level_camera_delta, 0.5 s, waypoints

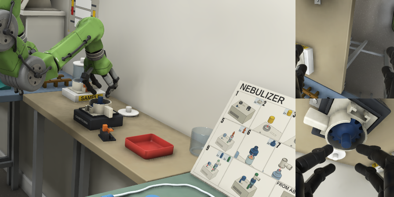R -115 457 1661, 19 88 44, -92 0 40, 35, tips 18 -25 146, 18 26 146, -18 25 146, -18 -24 147. L -359 458 1708, 36 91 23, -69 42 -59, 126, tips 18 74 147, 18 -74 147, -18 -74 147, -18 74 147. Base. Camera 579, 2 28 96, 100 -9 0

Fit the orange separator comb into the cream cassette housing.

R512510397492561509499t500499500i500500500m500500500r500500500 L500500500i500500500m500500500 B500500500
